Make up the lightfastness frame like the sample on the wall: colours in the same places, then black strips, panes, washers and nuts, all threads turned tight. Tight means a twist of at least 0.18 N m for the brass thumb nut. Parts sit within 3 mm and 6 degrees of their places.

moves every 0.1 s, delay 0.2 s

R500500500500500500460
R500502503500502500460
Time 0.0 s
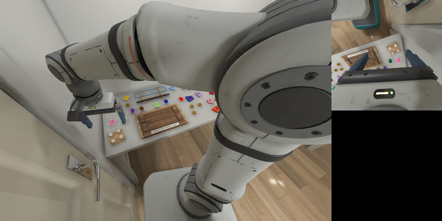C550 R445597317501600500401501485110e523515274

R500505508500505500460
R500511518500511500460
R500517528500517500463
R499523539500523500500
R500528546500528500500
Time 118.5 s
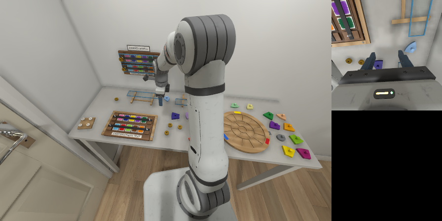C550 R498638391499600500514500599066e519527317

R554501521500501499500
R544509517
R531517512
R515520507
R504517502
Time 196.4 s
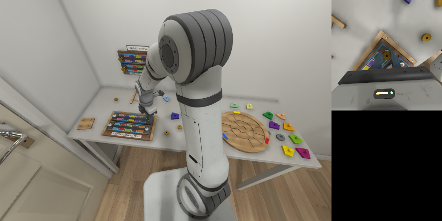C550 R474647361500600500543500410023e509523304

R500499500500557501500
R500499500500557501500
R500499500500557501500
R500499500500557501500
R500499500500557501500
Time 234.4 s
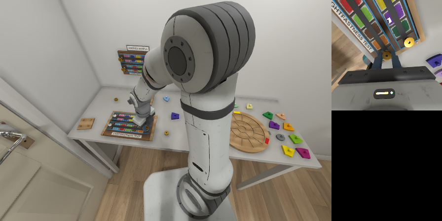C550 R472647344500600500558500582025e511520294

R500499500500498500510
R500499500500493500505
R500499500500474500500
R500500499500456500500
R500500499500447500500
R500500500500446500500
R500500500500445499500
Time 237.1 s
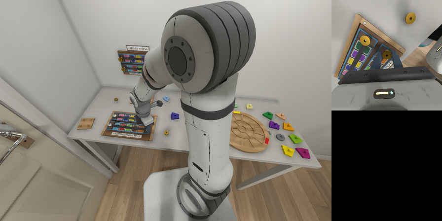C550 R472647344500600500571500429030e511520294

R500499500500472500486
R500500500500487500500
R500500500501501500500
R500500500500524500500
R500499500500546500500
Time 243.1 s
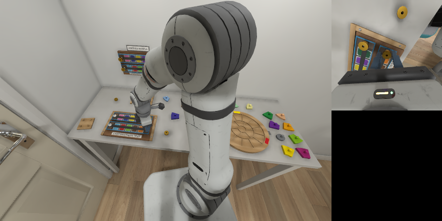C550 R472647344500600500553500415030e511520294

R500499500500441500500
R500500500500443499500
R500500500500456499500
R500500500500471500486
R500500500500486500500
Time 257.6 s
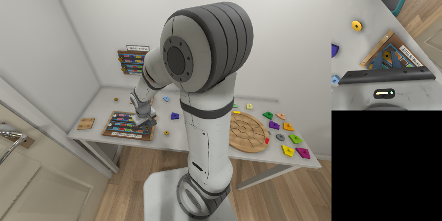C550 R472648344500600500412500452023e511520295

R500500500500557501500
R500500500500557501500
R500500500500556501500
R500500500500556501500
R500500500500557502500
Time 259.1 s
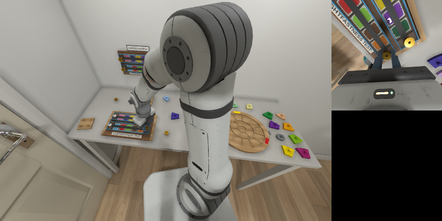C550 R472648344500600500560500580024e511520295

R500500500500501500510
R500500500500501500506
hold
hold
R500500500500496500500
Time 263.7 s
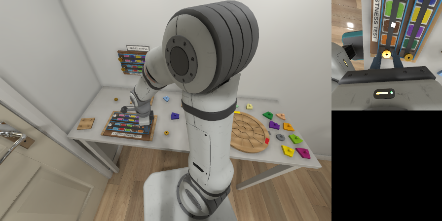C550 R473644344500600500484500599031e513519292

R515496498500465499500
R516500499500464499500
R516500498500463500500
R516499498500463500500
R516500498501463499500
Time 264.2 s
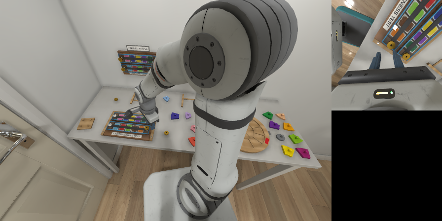C550 R480640343500600500433500574034e518517287

R516501498501463499500
R516500498500463500500
R516499498500463499500
R515500498500463499500
R515500498500462499500
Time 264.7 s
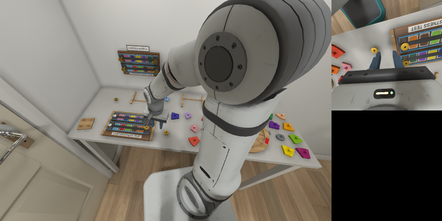C550 R489640342499600500401499514034e522516284

R516500498500463499500
R516500499500464500500
R514501499500467500500
R510508499500477499500
R506516499500487499500
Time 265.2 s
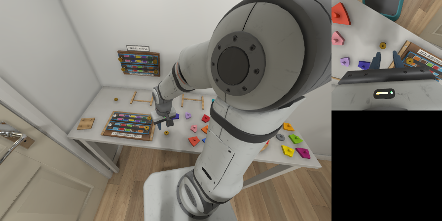C550 R497640341499600500415499448034e525516282

R502517500500494500500
R501512500
R500506500
hold
R500500500
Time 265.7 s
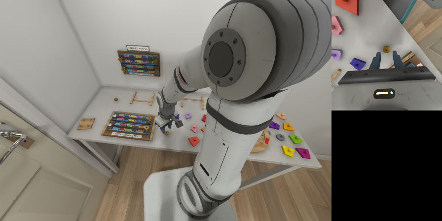C550 R499647341500600500425500434034e523517287

hold
hold
hold
hold
R500511500500505500500
R500522501500509500500
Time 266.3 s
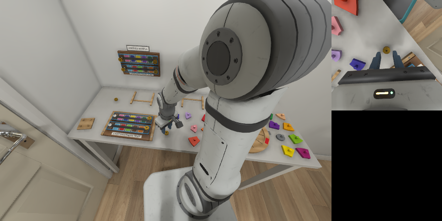C550 R499647341500600500425500434034e523517287

R500520501500506500500
R500511500
R500506499
R500506500500500500484
hold
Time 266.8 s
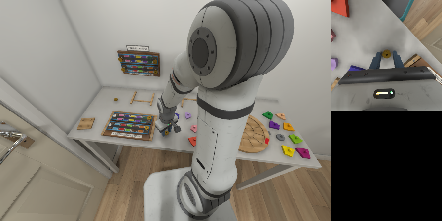C550 R499655341500600500420500440034e519519295

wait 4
R500500500500500500490
hold
hold
hold
R500494500
R500486500
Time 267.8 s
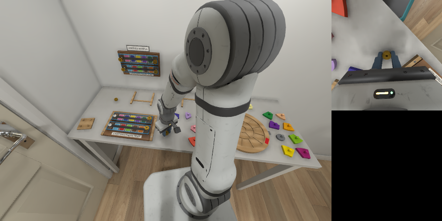C550 R499656341500600500420500440024e519519296

R500473499
R497464500500498500500
R483464501500488500500
R467471503500477500500
R455484504500469499500
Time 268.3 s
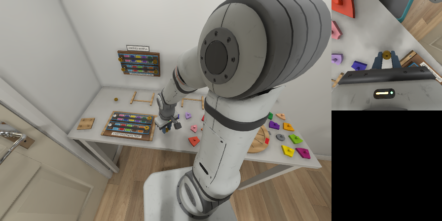C550 R498644341500600500422500437024e523516284

R450495504500465500500
R448500505500463500500
R448501505500463500500
R448501504500463501500
R447501504500463501500
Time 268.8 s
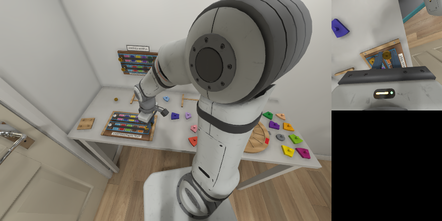C550 R473638344501600500472501404024e514518289

R448500505500463500500
R448500505500463500500
R448500505500463501500
R448500504500463501500
R448500504500463500500
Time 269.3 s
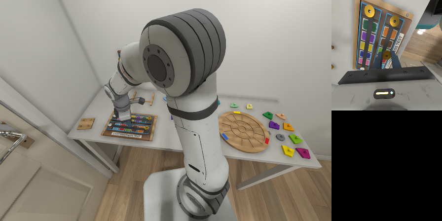C550 R445638346501600500540500408024e499524297

R451501504500465500500
R459504504500470501500
R470508503500478501500
R484511501500488501500
R494512500
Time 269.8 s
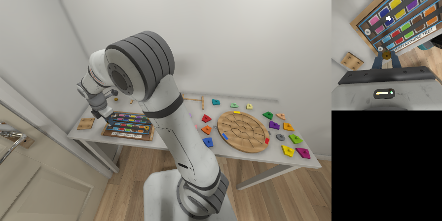C550 R420639348500600500586500449024e484533303

R500510500
R501507500
R500504500
R500501500
hold
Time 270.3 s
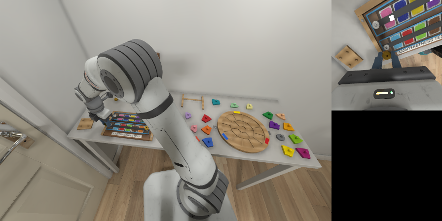C550 R417644348500600500589500455024e481534304

hold
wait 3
R502500503
R504500506
R504501508
R504501507
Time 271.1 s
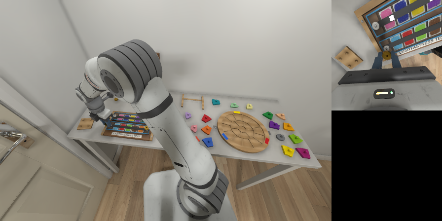C550 R418645350500600500589500455024e481535305

R502502504
R501504501
R500505500
R500504500501504500500
R500502500500523500500
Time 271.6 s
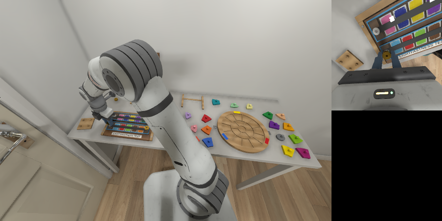C550 R419646352500600500589500455024e481535306

R500500499500544500500
R500500499500554500500
R500500500500555501500
R500500500500556501500
R500500500499556501500
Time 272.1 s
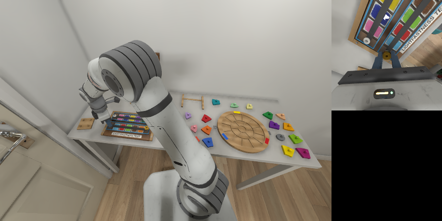C550 R419647352500600500535500406023e481535306

R500500500499556501500
R500500500499556501500
R500500500499556501500
R500500500499556501500
R500500500499556501500
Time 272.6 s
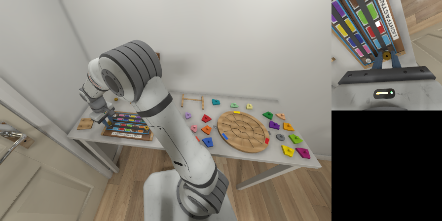C550 R419647351500600500437500423023e481535306

R500500500500556501500
R500500501500556500500
R500500501499556501500
R500500501499556501500
R500500500500556501500
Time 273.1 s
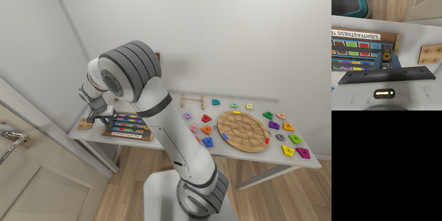C550 R419647351500600500401500516023e481536306

R501500500500556501500
R501499500500556501500
R501499500500556500500
R501499500499556500500
R501499500499556501500
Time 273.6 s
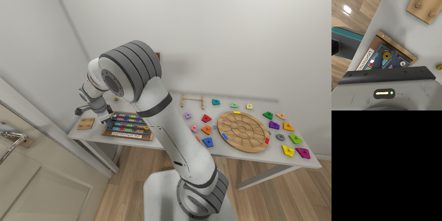C550 R419647351500600500464500593023e481535306

R501499500500552501500
R501499500500533500500
hold
R501499500500502500500
hold
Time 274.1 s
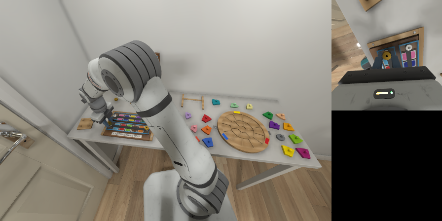C550 R419647352500600500533500594023e481535306

hold
R501499500500498500510
R501499500500492500507
R501499500500472499500
R500500499500452499500
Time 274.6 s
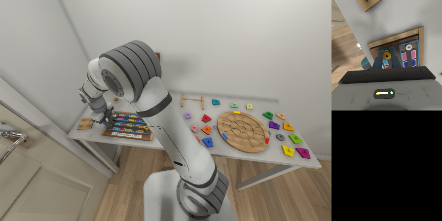C550 R419647352500600500529500596028e481535306

R500500499500442500500
R500500500500441500500
R500499500501441500500
R500500500501441499500
R500500500500441499500
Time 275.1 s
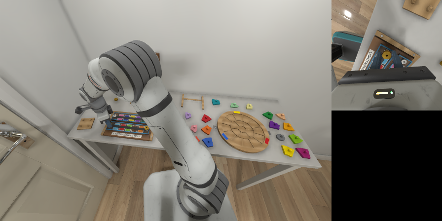C550 R419647352500600500435500576030e481535306

R500500500500441499500
R500500500500441500500
R501499500500441500500
R501499500501441500500
R500500500501441500500
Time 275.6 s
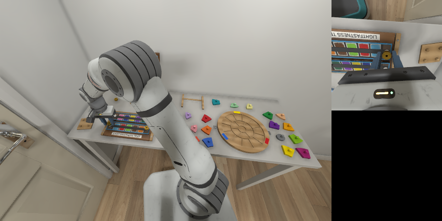C550 R419647352500600500403500477030e481535306

R499500500500441499500
R500500500500441499500
R500500500501441500500
R500499500501441500500
R500499500501441499500
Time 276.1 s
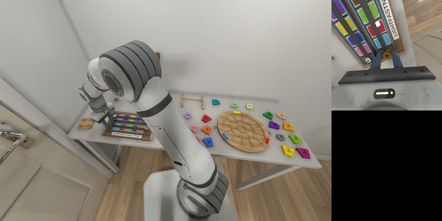C550 R419647352500600500477500403030e481535306

R500500500501441499500
R500500500500441500500
R500500500500441500500
R500500500501441499500
R500499499501441499500
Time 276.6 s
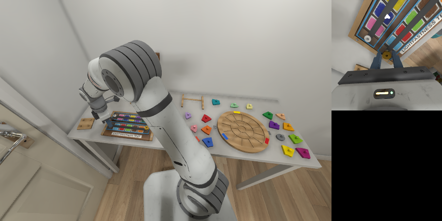C550 R419647352500600500576500435030e481536306

R500499500500441500500
R500500500500443500500
R500500500501456500500
R500500499501471500486
R500499500500486500500
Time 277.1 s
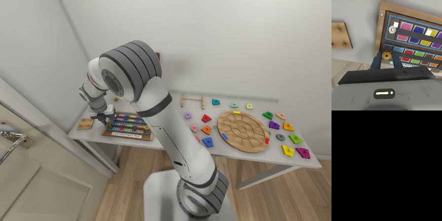C550 R419647352500600500595500530030e481535306

R500500500500501500500
R500500500500525500500
R500500500499546500500
R500500500499555501500
R500500500500556501490
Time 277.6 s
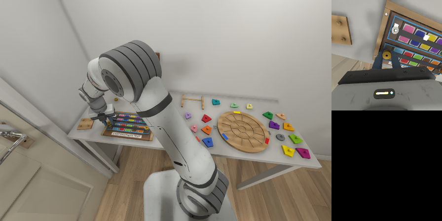C550 R419647352500600500600500508023e481535306

R500500500500556500500
R500500500500556500500
R500500500500557501500
R500500500499557501500
R500500500499557501500
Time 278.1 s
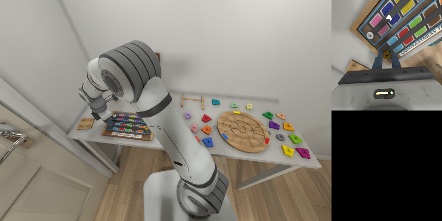C550 R419647352500600500557500418023e481536306

R500500500500556501500
R500500500500556501500
R500500500499557501500
R500500500499557501500
R500500500499556501500
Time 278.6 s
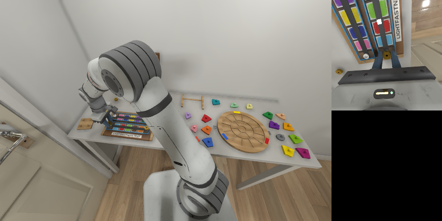C550 R419647352500600500456500410023e481535306

R500500500499556501500
R500500500499557501500
R500500500499557501500
R500500500500557501500
R500500500500556501500
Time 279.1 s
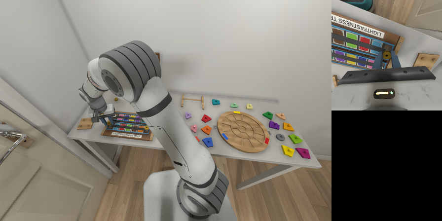C550 R419647352500600500400500493023e481536306

R500500500500556501500
R500500500500557501500
R500500500500557501500
R500500500500556501500
R500500500500556501500
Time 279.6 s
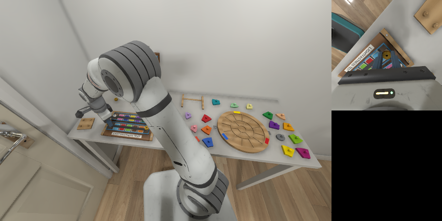C550 R419647352501600500445500584023e480536306

R500500500500557501500
R500500500500553501500
R500500500500533501500
R500500500500512501500
hold
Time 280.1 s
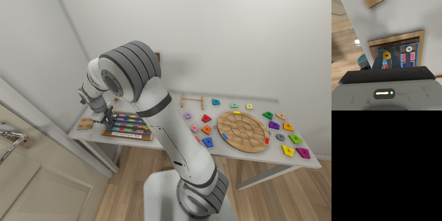C550 R419647352501600500532500595023e481536306

hold
R500500500500498500510
R500500500500492500507
R500500500500472500500
R500499500500452500500
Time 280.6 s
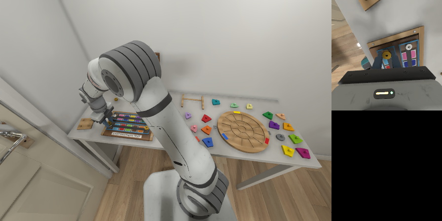C550 R419647352500600500529500596033e481536306

R500499500501443500500
R500500500501441500500
R500500500500441500500
R500500500500441499500
R500500500500441499500
